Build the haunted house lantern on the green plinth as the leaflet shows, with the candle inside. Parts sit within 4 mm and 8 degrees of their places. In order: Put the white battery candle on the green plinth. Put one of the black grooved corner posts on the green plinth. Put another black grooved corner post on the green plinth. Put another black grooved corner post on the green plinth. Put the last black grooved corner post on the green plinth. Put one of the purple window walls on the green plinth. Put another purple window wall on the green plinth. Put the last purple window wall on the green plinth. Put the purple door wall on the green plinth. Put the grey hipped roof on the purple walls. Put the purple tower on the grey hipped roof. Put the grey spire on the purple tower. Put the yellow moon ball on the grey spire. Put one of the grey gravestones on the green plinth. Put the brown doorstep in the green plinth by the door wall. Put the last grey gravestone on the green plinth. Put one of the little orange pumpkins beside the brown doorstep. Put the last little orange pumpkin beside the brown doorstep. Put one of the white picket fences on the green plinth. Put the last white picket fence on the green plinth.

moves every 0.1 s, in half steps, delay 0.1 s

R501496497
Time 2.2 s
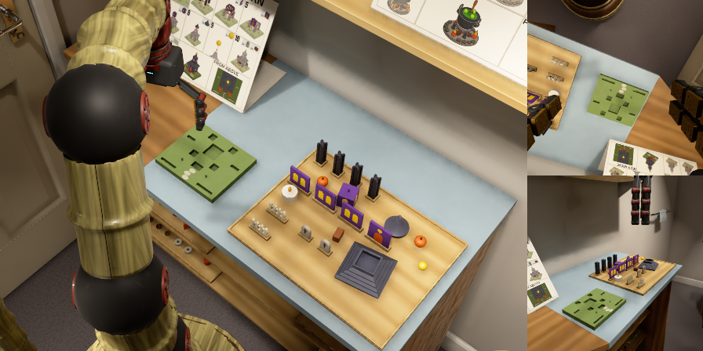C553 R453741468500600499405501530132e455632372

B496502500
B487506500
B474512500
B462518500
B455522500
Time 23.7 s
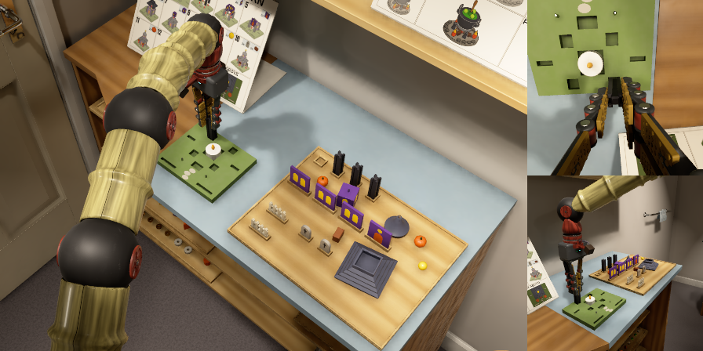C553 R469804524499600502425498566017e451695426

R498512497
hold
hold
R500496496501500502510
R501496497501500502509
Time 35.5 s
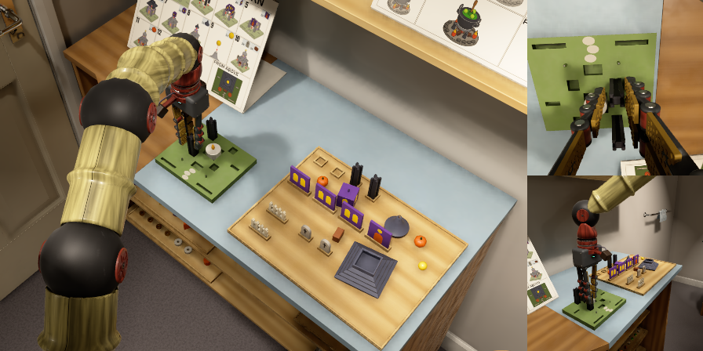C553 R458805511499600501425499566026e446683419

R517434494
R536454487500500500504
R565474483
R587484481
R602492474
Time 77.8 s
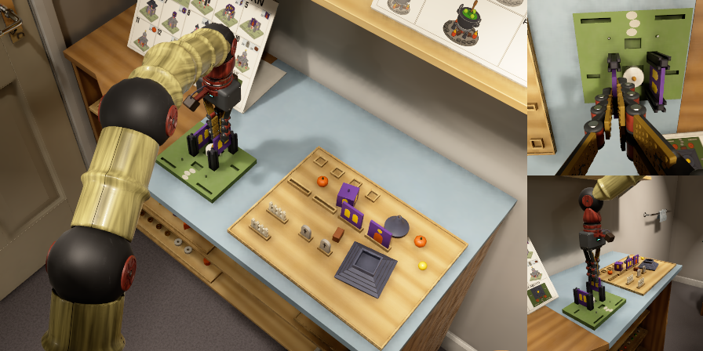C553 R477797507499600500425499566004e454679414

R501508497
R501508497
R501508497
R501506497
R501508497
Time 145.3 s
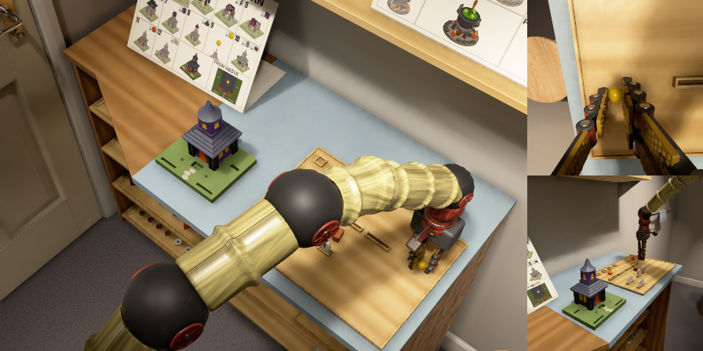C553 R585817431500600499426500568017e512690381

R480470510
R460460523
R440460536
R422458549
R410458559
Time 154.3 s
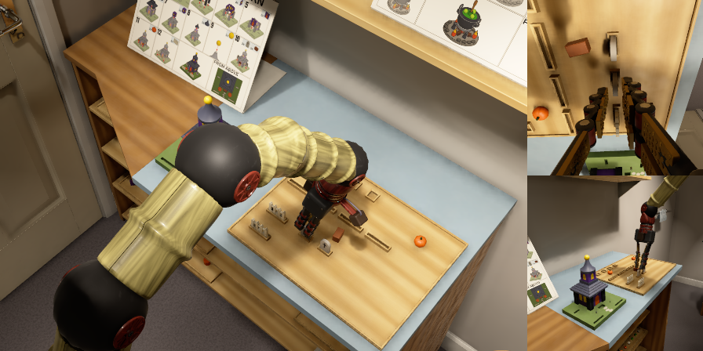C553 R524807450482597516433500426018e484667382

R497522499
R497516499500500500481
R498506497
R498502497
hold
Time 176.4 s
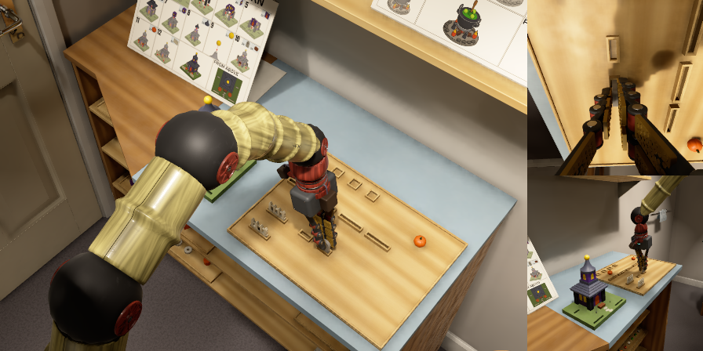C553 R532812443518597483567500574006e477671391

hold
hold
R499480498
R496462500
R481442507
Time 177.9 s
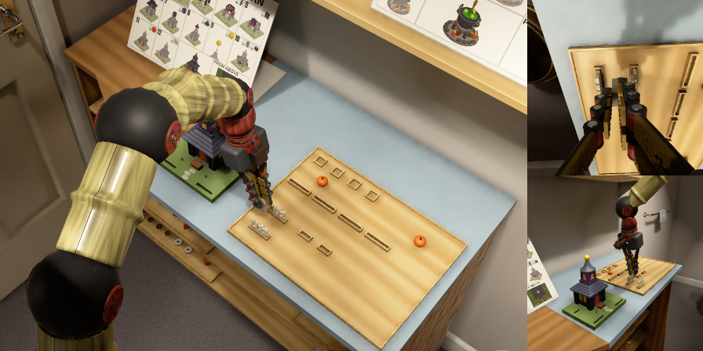C553 R495801465519597483567500574006e456667398

R399502557
R399502557501498502500
R399500557
R400500556
R401500557504500502500
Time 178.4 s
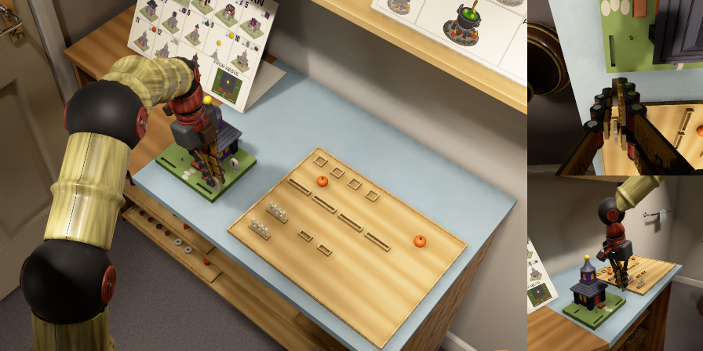C553 R469802481519597483567500574006e444673407

R401502557
R402502559
R408502568
R423502577
R460502591501498502500
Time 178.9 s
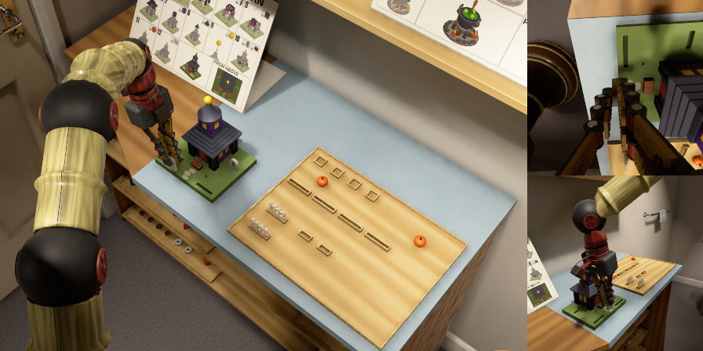C553 R444803497519597484567499574006e431682417

R501502599
R541504592
R565506577
R568508552
R556512529
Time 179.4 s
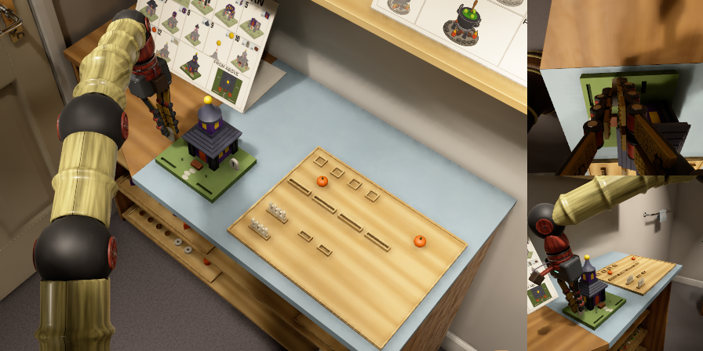C553 R445805521518597483566501575006e432705431

R539512509
R524510497
R513504494
R508500495502500499500
hold
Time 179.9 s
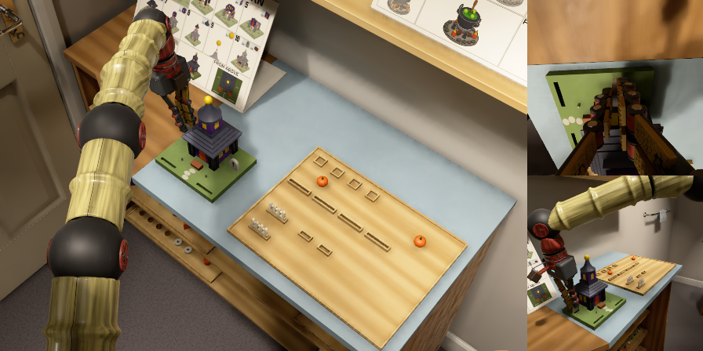C553 R453808525518597484566500575006e436712434

hold
hold
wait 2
R503494493
hold
hold
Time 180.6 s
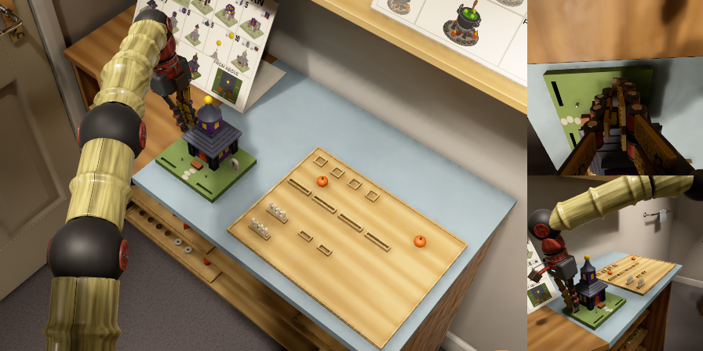C553 R454808525519597485566499575006e437712433

hold
R501498494
R503500493
R506504494500498500500
R506506494
R504506495
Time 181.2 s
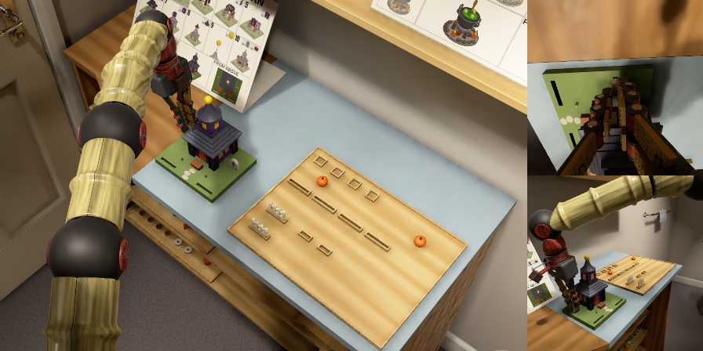C553 R455809525519597485566499575006e437712433

R502506496
R500506496
R500506496
R500504496
R501502494
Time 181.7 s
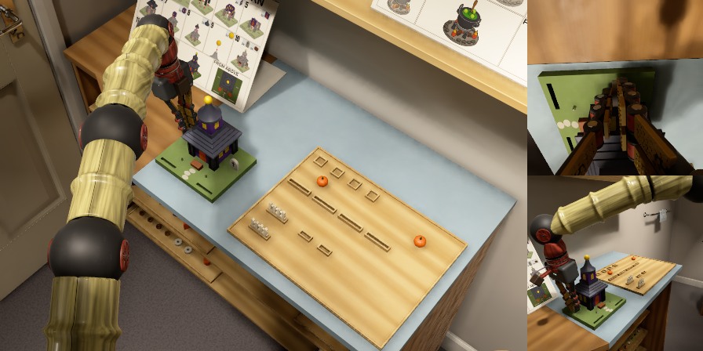C553 R455812525519597485566499575006e437713433

hold
hold
R501496494500500500510
R501496494500500500509
hold
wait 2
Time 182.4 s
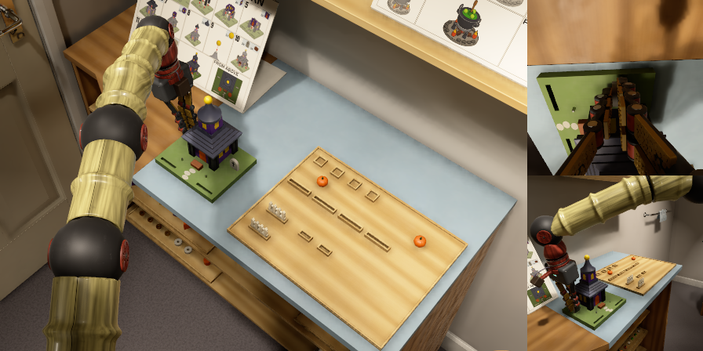C553 R455812525519597485566499575007e437713434

hold
hold
hold
R497474499
R493448504
R496420512501494502500
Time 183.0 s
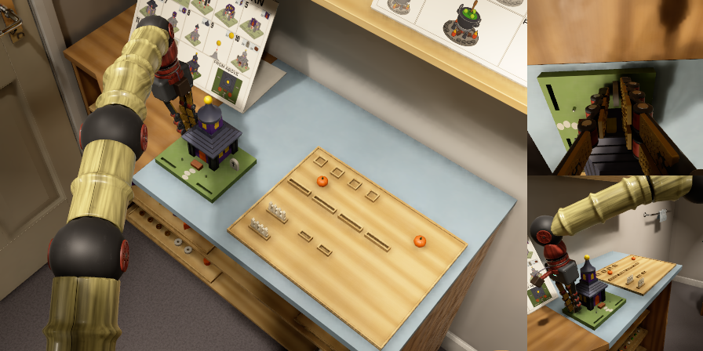C553 R455812525519597485566499575015e437713434

R507410515500486500524
R526422519500476500500
R543446520502468499500
R557474519502464499500
R560488517501464497500
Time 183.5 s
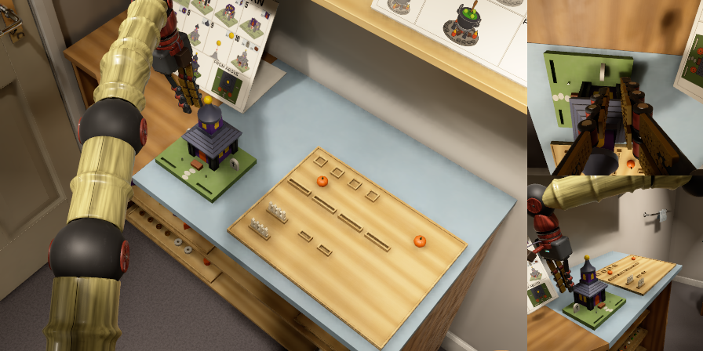C553 R457794530520597488556499583015e438709433

R562494515501464497500
R562494515500462496500
R564494512500462496500
R566498508500464496500
R575496500501464494500
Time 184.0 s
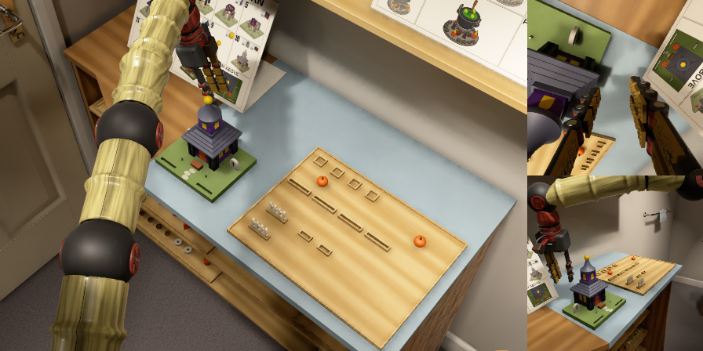C553 R474792536525597495522499597039e444712434

R581496489500464493500
R591498469498466494500
R595500452500472496500
R595502433500480496500
R586502422501488497500
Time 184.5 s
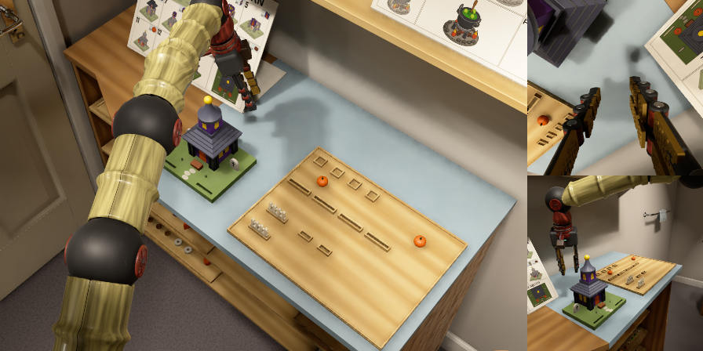C553 R493793533529596502495500600039e454702428

R576506414
R574506411
R573506409
R573506409
R571508410
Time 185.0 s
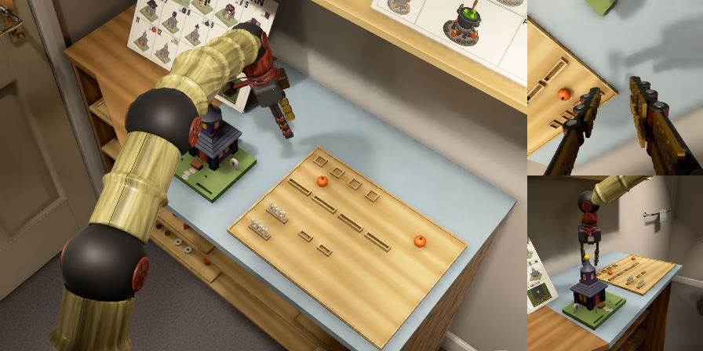C553 R516795510530595505487499599039e463685415

R567510415
R557518429
R543524445
R529532463
R517534475499500498500
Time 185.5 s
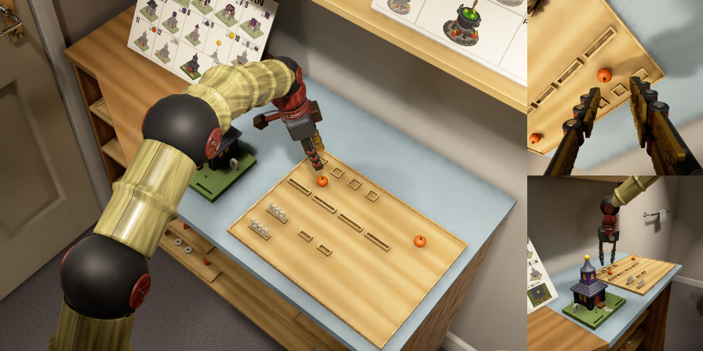C553 R531800491530595505487499599039e470679406

R508532486
R502524492
R499510498
R499502498
hold
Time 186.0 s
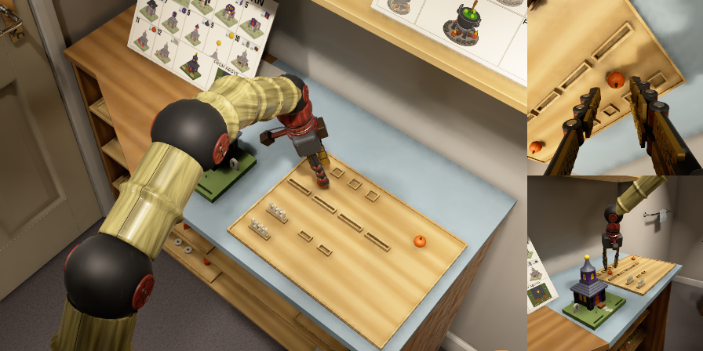C553 R534808487530595504487500599039e473682406

hold
hold
hold
R497496499
R496496500
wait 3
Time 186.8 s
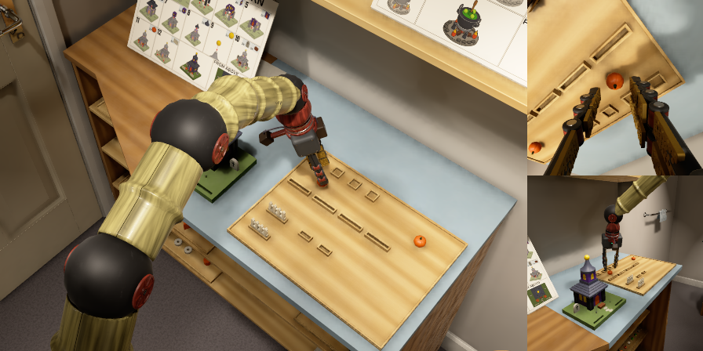C553 R533808488531595504487500599039e472682406

R502506499
R502514499
R501526497497500499500
R501528497
R499526498
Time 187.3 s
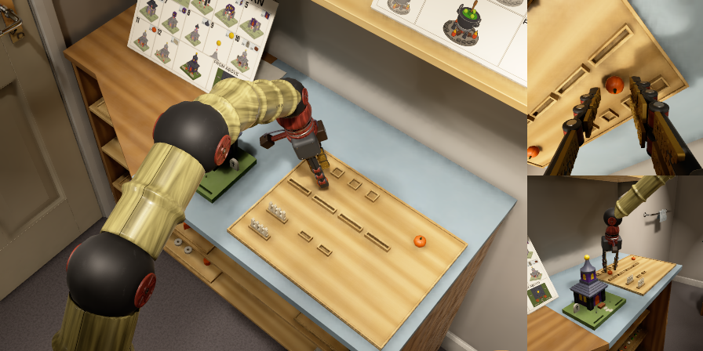C553 R534812488531595503487501599039e473684408

R499516498502500499483
R498508497
R498502497
hold
hold
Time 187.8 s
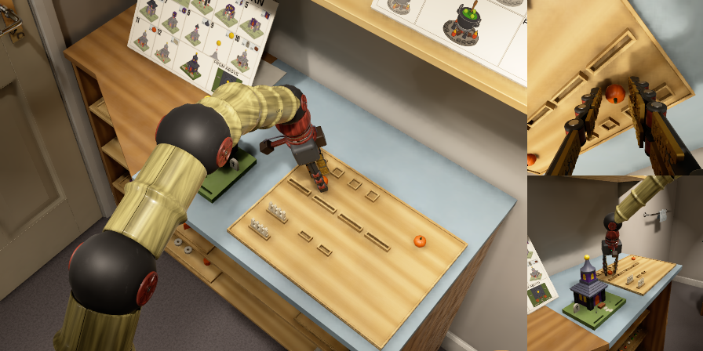C553 R534816488531595504487501599032e473687409

hold
hold
hold
R501498497500500500495
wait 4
R496482498
R492464495
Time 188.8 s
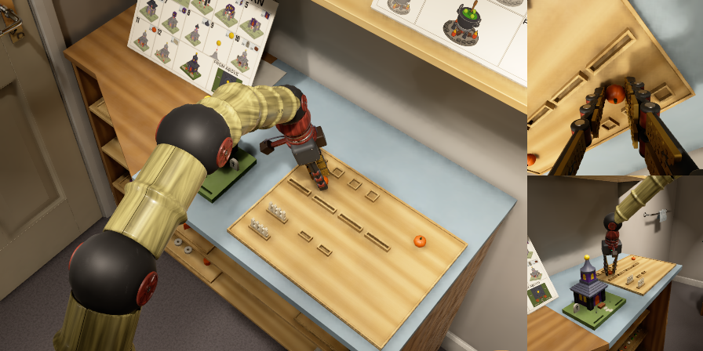C553 R534816488531595503487501599026e474687409

R477448493500498500500
R455448486500496500500
R431462480500494500500
R411478476499492503500
R399492474499490503500
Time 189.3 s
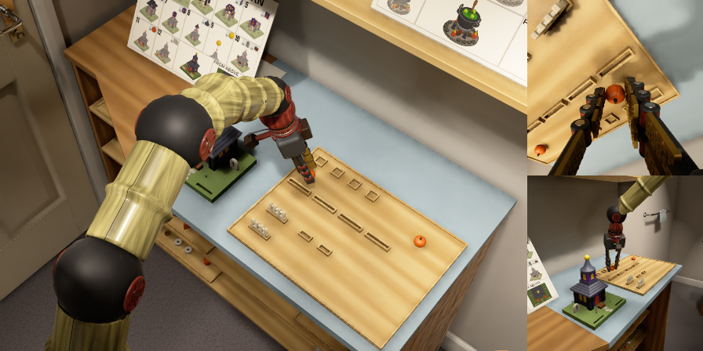C553 R523806485531595505483500599026e468677404

R395496472498488501500
R392500471498488501500
R392500471499488503500
R393500473499490503500
R391498477501488502500
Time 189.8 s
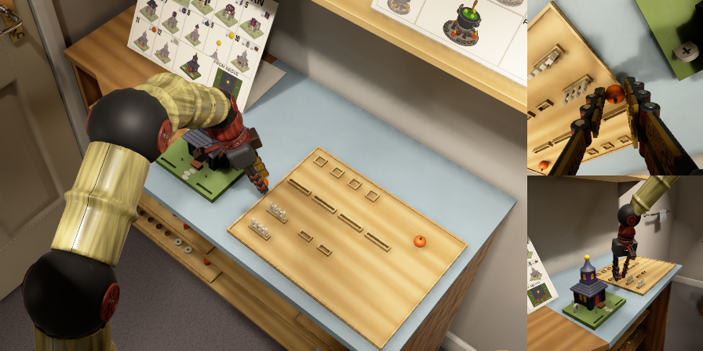C553 R495806479530595508473500596026e454669399

R390498487500488500500
R390500498498488501500
R394500519499488503500
R401500539499486503500
R412500560501486502500
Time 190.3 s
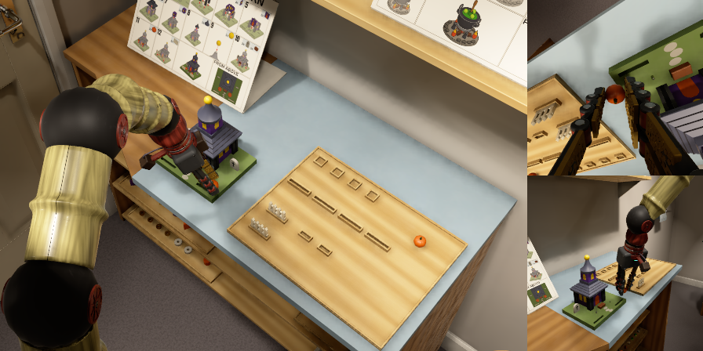C553 R467806479529595511463500593026e441665397

R423500572501488502500
R434500579501490502500
R446502576503490501500
R464506563503492501500
R482510547503492501500
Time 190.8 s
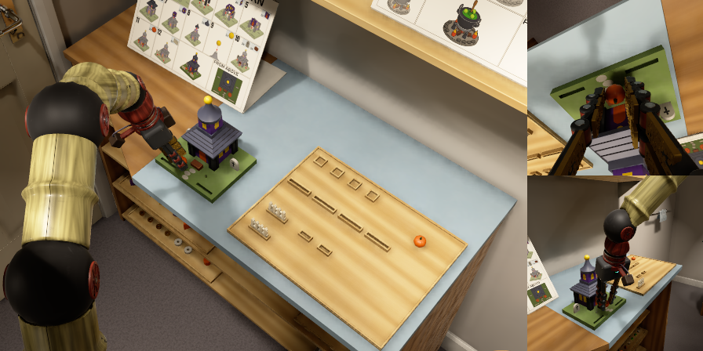C553 R450808499528595514454501589026e432673407

R498510527
R507510515
R508504505
hold
hold
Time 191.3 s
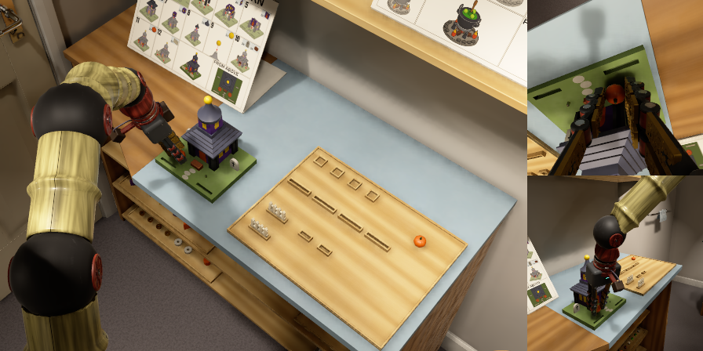C553 R449811505527595515452500588026e431678411

hold
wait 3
R503496498
hold
hold
hold
